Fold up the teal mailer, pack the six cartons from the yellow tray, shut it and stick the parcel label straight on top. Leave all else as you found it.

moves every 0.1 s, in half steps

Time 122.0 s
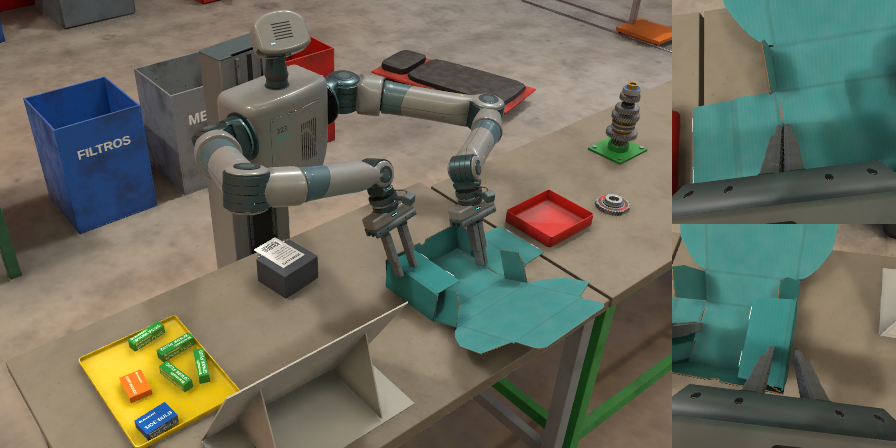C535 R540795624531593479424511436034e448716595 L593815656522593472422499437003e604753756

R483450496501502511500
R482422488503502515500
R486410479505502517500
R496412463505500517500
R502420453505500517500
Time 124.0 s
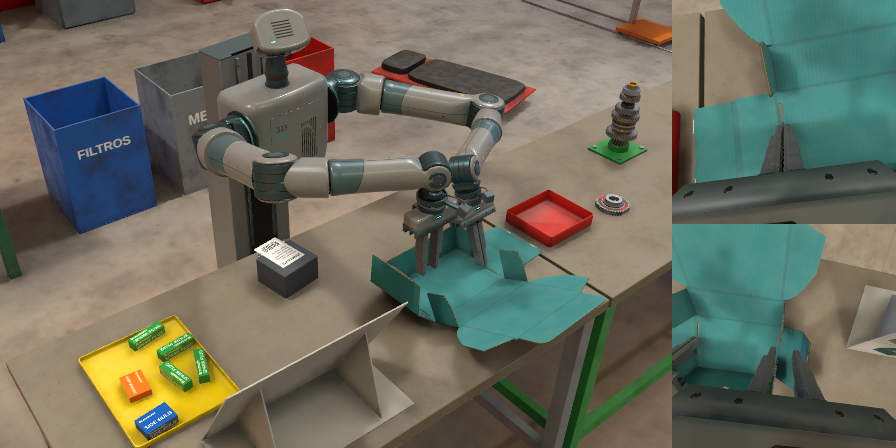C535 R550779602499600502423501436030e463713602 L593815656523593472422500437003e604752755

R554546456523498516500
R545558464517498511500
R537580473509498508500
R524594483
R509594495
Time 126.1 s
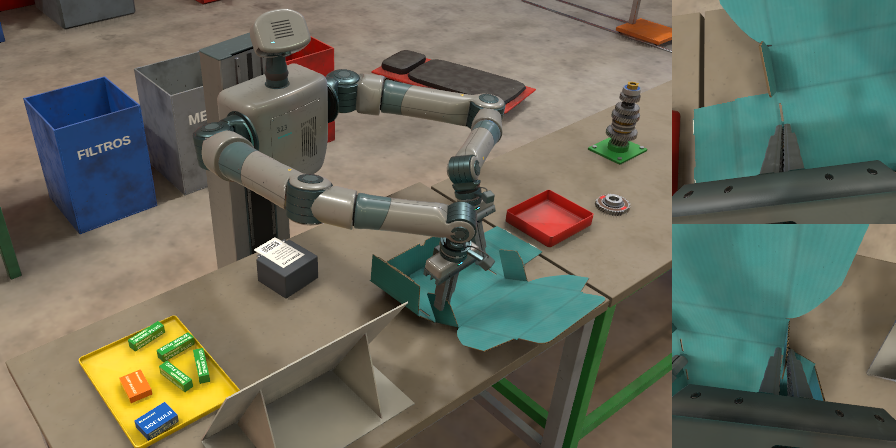C535 R559801597494599513424504435005e480731608 L593815656523593472422500437003e604752755

hold
R500500500500500500497
hold
R500498503
R496498505491502492500
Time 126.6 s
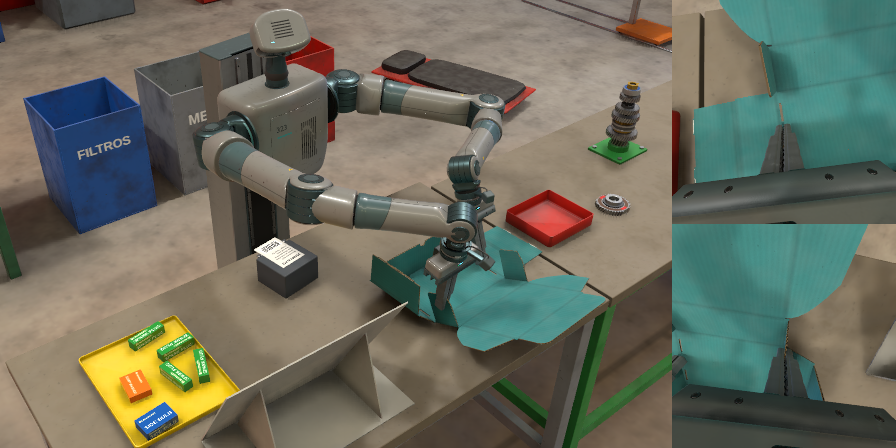C535 R558801596493599512424503435002e480731609 L593815656523593472422500437003e604752755

R491498511481502485500
R486498517470502476505
R480498522466500472500 L499516502
R477500528470500476500
R472504534478500482500e450468480
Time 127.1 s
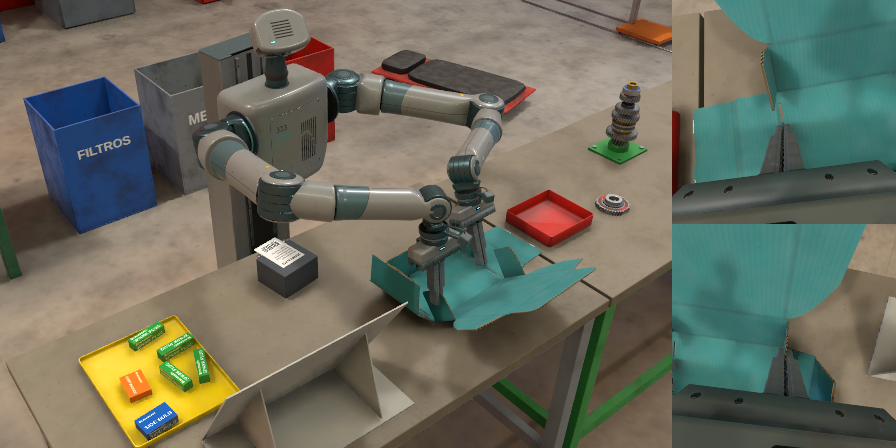C535 R555800600510599489424501435002e465724600 L593815655523593472422500437003e604752755

R470510537489500494500e472482490
R469514542500500503500
R476514532
hold
hold
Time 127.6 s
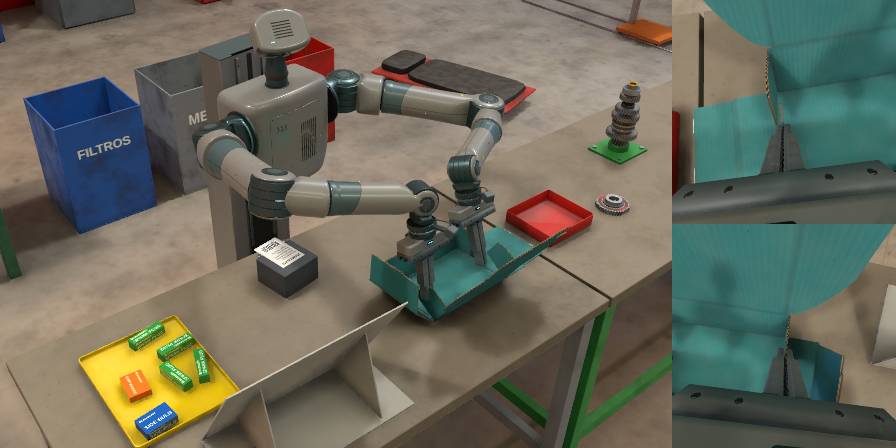C535 R551802605511598486423500436003e461721599 L593815655523593472422500437003e604753755

R498504506505498504505
hold
hold
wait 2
L499508502
L499500502504498498527
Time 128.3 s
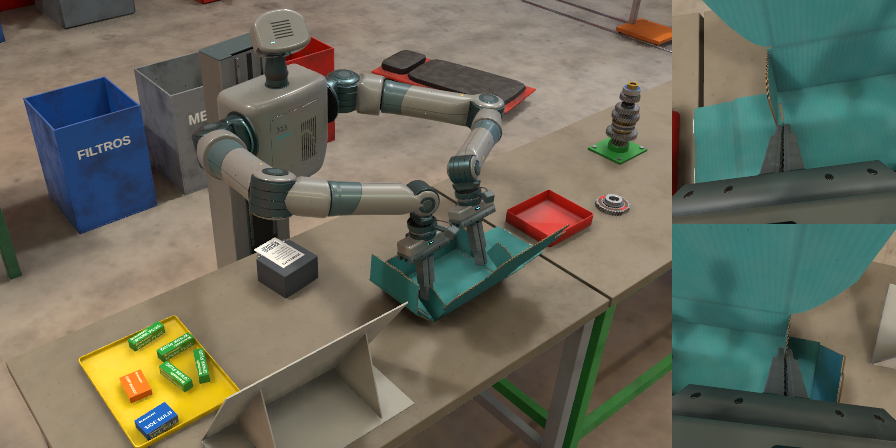C535 R551802606511599487423500436002e461721599 L593815655523593472422500437003e604753755

L499496502
R496504505 L499484504
R488508511506500502500 L487438516
R479514519509500505500 L476386530
R472522529512500510500 L468346543498500499500e505416522
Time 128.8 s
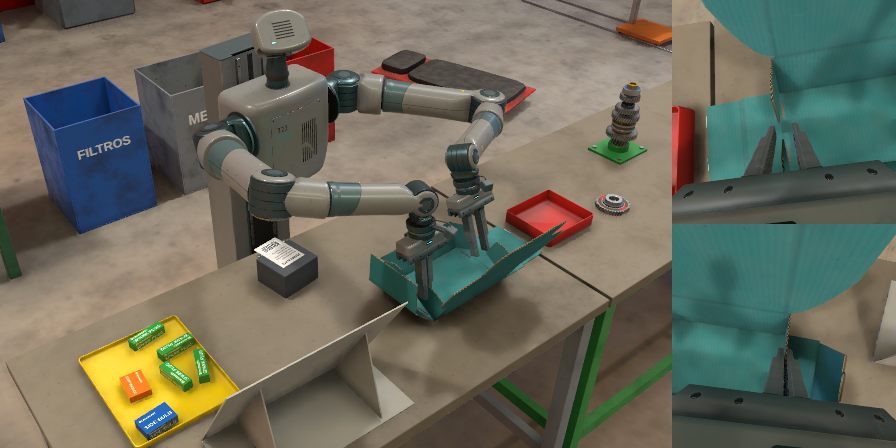C535 R550803607510599489423501436003e460721598 L591804658524593473423501437030e604748755

R472530531516500513500 L465344546501506498535
R473536530516500515500 L472388534515532497500
R477538525516500515500 L482442519531564494500
R481536521514500514500 L492486507539590493500
R485534516514500511500 L495504503541602494500
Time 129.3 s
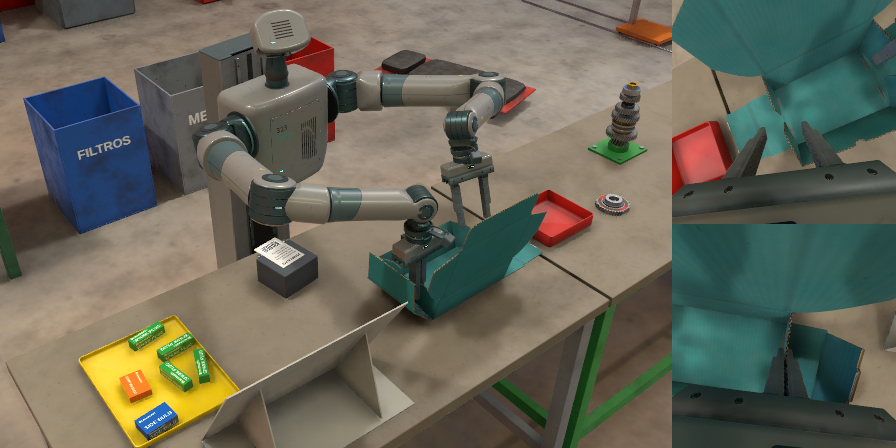C535 R545807612503600497423500436003e461725598 L587787664518596480406512469065e604735756

L495508506538606497500
L494508508536608501500e493494471
L492508507532608505500e493498471
L493508505528608507500e493502471
L493510505524604512500e493508471
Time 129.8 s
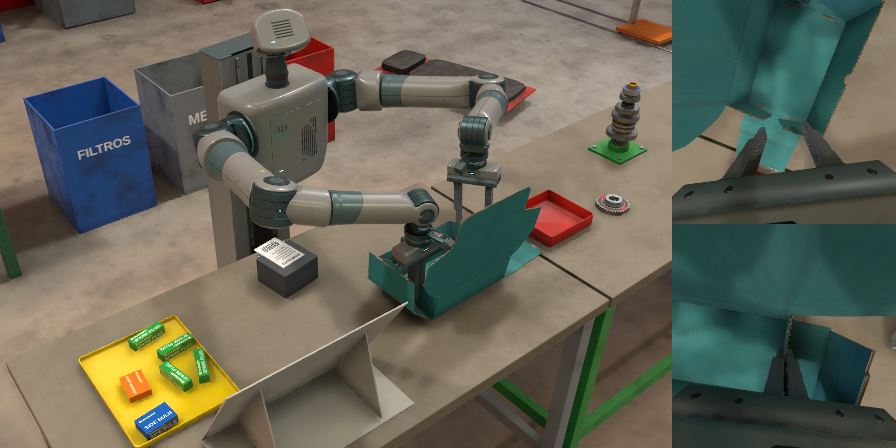C535 R544809613501600500423500436003e462726598 L586789665506600495412508547065e603734751

L493510505520596514500
L495508503512568510500
L497504503506536505500
hold
hold
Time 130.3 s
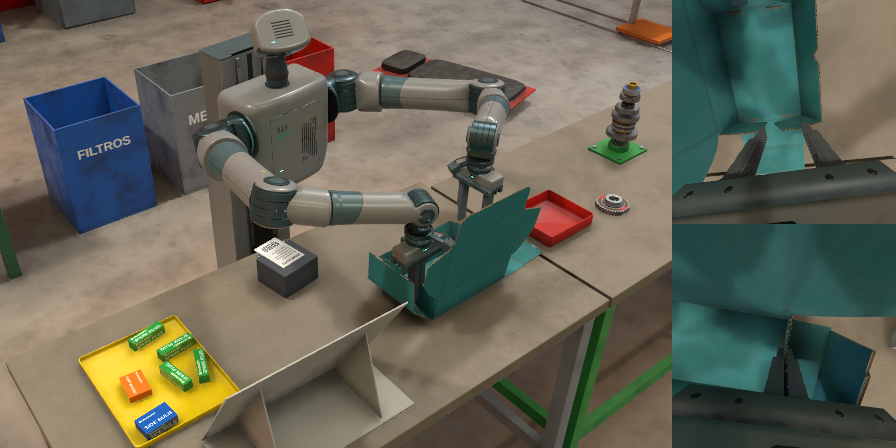C535 R544809613501600500423500436002e462726598 L585790666499600501436499577065e602735747

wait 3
L497498500
hold
L496498499
hold
L497498500
hold
hold
R497512500494500495500 L500504503502502501500
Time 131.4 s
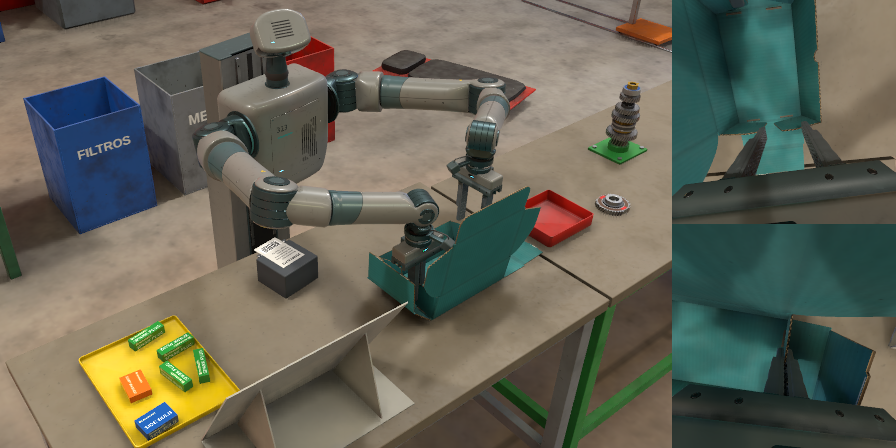C535 R544809613501600500423500436002e462726598 L585790666499600501436499576065e602735747

R495516503486500489500 L499510504502504501500
R495520503480500484500 L499516507503504503500
R493518505480500484500 L498516509
R495514503486500489500 L498510506502502501500
hold
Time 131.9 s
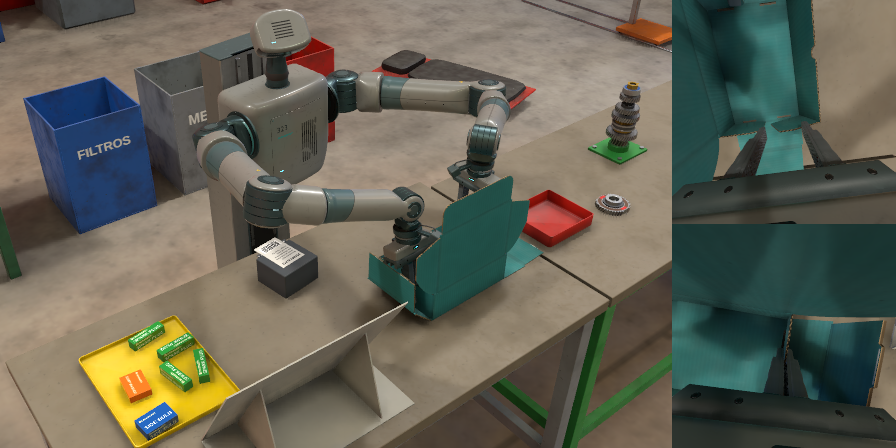C535 R544812614512598486423500436003e458724596 L585793667498600503437497578065e602737748

hold
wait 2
L500506500
L504512498
L509514492
L514510486
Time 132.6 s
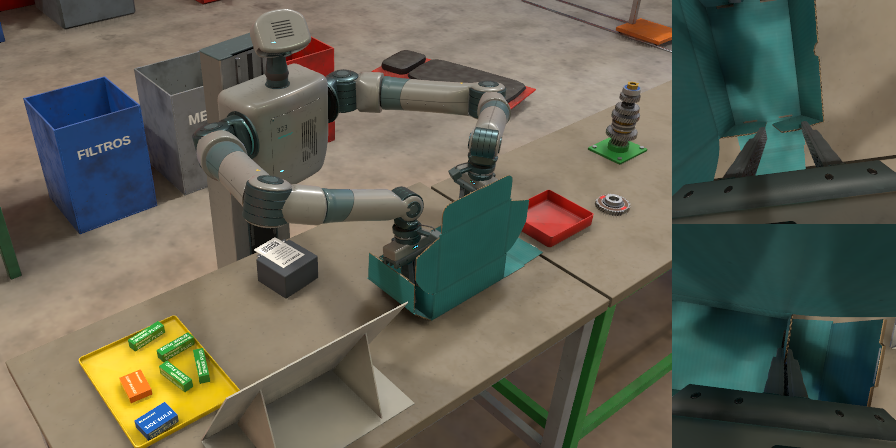C535 R544812614512598486423500436002e458724596 L586795666498600503437496578065e602738747

L516506480
L516508477
L516508477
L515508479
L515508481
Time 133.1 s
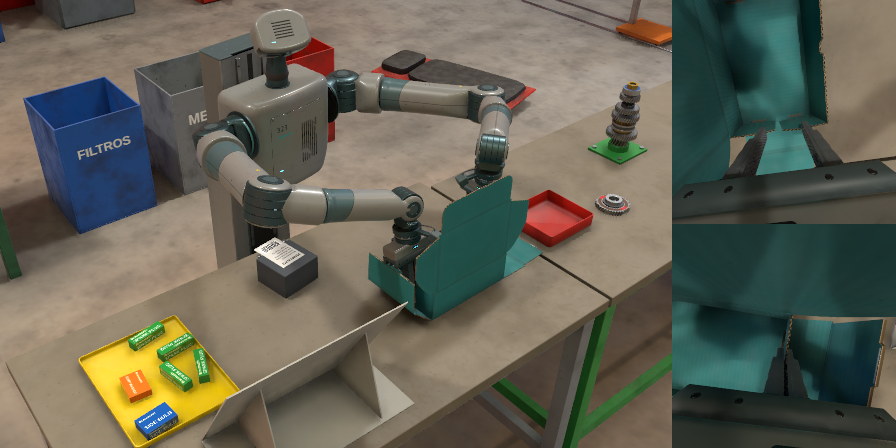C535 R544812614512598486423500436002e458724596 L590797661498600503437496578065e601739744

L511508483
L509510489
L504510495
hold
L500508500
hold
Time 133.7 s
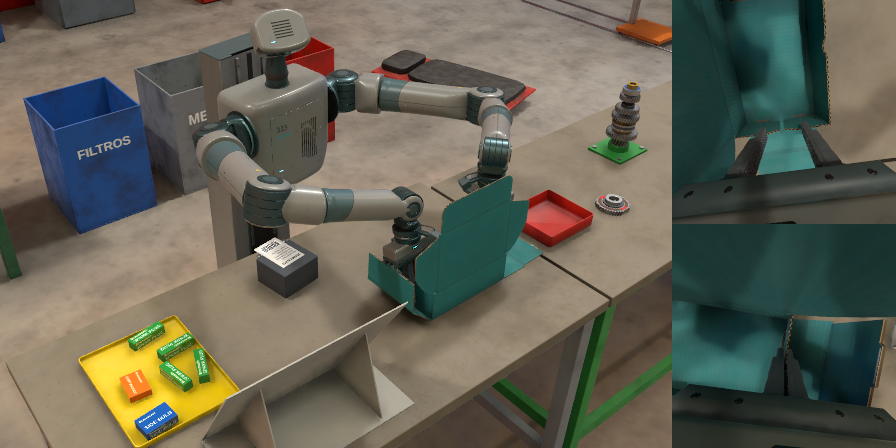C535 R544812614512598486423500436002e458724596 L591798660498600503438497578063e600740742

hold
R499500502500500500521
R497492503
R494458508
R489418514e489454507
R485382519e480432509
R484370520501500498505e476426511
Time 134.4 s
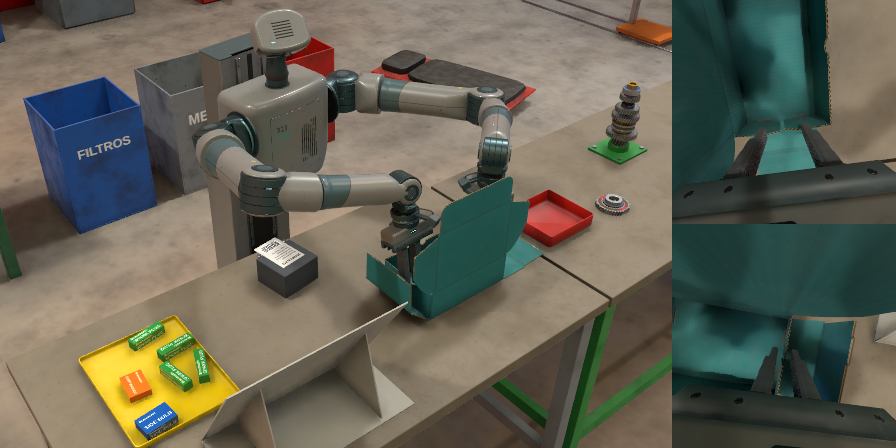C535 R542799616512598486423500436025e456718597 L591797659498600502438497578064e600740742

R487360516
R489354507504500498500
R469374490509500489500
R445404473517502475500
R408446454523502465500e319528447
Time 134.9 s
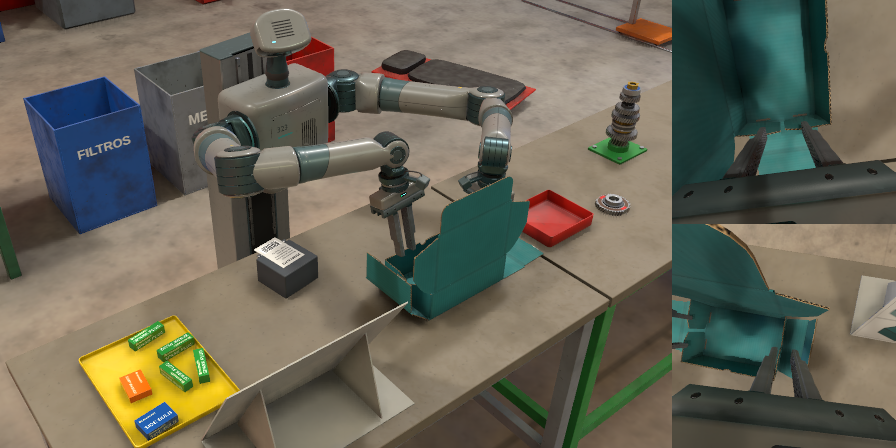C535 R536773615520598492423511437025e444706597 L592798659498600502438497578064e600740742

R384474442527504457500e281560446
R374498439528504456500e268586459
R383520444529504454500e276604478
R428562468531502456500
R475602493528502459500
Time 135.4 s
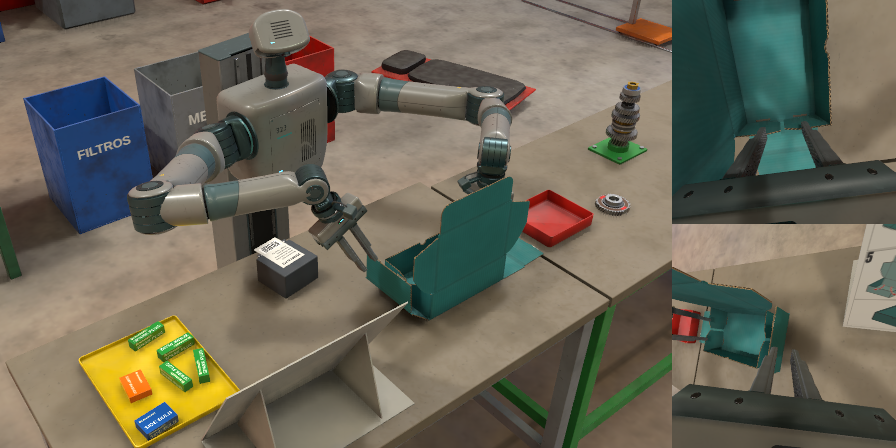C535 R514777604550586511431547445025e399723589 L591797659499600502437497578064e600740742

R508618512521502471500
R517606517
R514568514
hold
hold
